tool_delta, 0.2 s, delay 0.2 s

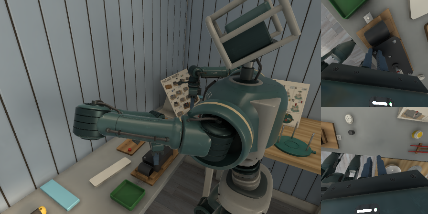R 192 466 1001, 0 100 0, 22 0 98, 15. L -17 567 641, 0 100 -1, -20 0 98, 14. Base. Camera 1494, 0 43 90, 100 -1 0

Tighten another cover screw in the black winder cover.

R500500500 L500501499500500452486
